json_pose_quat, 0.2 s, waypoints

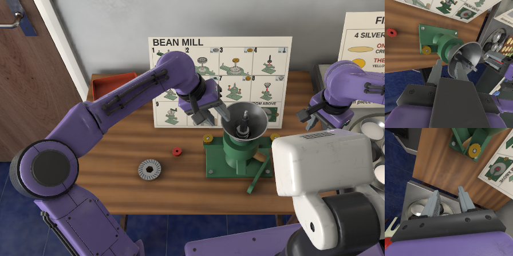R 400 -230 182, 0 0 -100, 90 44 0, 44. L 461 33 233, -8 -48 -88, -14 -86 48, 34. Base. Camera -34 160 979, 54 -6 -84, -16 -99 -3
{"right": {"position": [0.400, -0.230, 0.182], "rotation": [0.002, -0.527, -0.850, 0.000], "gripper": 0.044}, "left": {"position": [0.461, 0.033, 0.233], "rotation": [0.248, 0.965, -0.080, -0.023], "gripper": 0.034}, "base": [0.000, 0.000, 0.000]}

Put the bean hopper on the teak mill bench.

{"right": {"position": [0.400, -0.230, 0.181]}, "left": {"position": [0.458, 0.022, 0.215], "rotation": [0.253, 0.964, -0.083, -0.023]}}
